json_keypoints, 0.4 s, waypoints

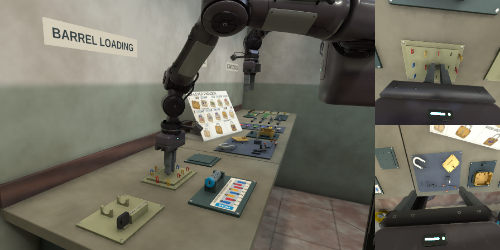R 417 -316 286, 0 0 -100, 0 -100 0, 110. L 549 208 37, 4 0 -100, 2 100 0, 13. Base. Camera 185 856 325, 42 -89 -19, -90 -43 3
{"right": {"points": [417.3, -316.3, 406.3, 417.1, -251.1, 286.4, 417.1, -381.1, 286.2]}, "left": {"points": [543.9, 208.9, 156.8, 549.0, 224.7, 36.8, 548.4, 192.0, 36.9]}, "base": [0.0, 0.0, 0.000]}

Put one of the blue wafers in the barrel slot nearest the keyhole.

{"right": {"points": [417.5, -316.4, 406.2, 417.4, -251.3, 286.3, 417.4, -381.3, 286.1]}, "left": {"points": [542.8, 208.5, 154.9, 547.9, 218.1, 35.0, 547.6, 198.1, 35.0]}}
